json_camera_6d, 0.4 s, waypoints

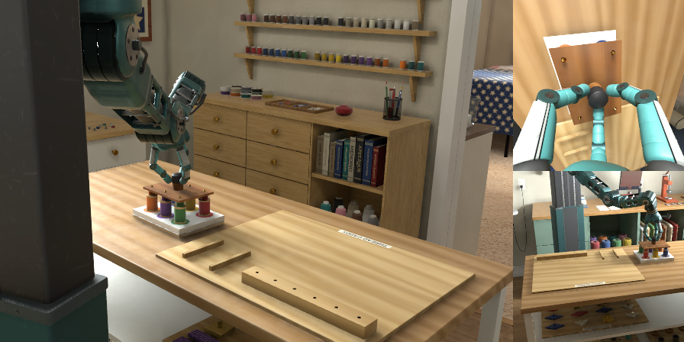R -205 14 1540, 12 89 44, 98 -18 9, 30, tips 0 -24 152, 20 11 151, -21 12 151. Base. Camera 1404, 2 -96 -27
{"arm": {"position": [-0.205, 0.014, 1.540], "rotation": [-0.160, -0.425, 0.891, 0.980, -0.178, 0.091], "gripper": 0.030, "thumb": [0.000, -0.024, 0.152], "index": [0.020, 0.011, 0.151], "middle": [-0.021, 0.012, 0.151]}, "base": [0.000, 0.000, 0.000]}

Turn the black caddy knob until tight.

{"arm": {"position": [-0.205, 0.014, 1.539], "rotation": [-0.608, -0.381, 0.696, 0.794, -0.297, 0.531], "gripper": 0.023, "thumb": [0.000, -0.018, 0.150], "index": [0.014, 0.007, 0.149], "middle": [-0.014, 0.008, 0.149]}, "base": [0.000, 0.000, 0.000]}
